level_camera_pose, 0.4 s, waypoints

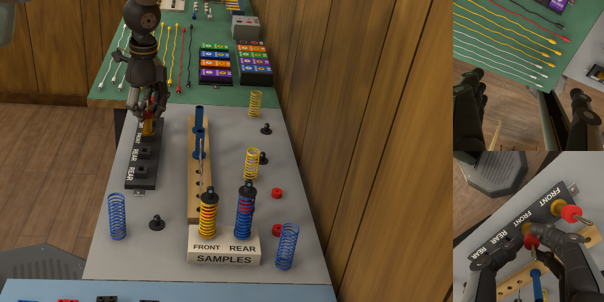R -144 543 956, 2 100 4, 52 -4 85, 24, tips 0 -17 144, 23 10 144, 0 24 148, -23 10 144. L -220 372 1343, 0 100 0, 37 0 -93, 126, tips 0 76 145, 23 -74 147, 0 -74 147, -23 -74 147. Base. Camera 1451, 5 55 83, 100 -8 0
R464636489502600504552496585024t500500500i500500500m500500500r500500500 L445593586500600500537500407126t500500500i500500500m500500500r500500500 B500500500

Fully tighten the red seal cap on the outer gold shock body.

R464630489502600504551496586048t500484501i500520503m500508498r500519503
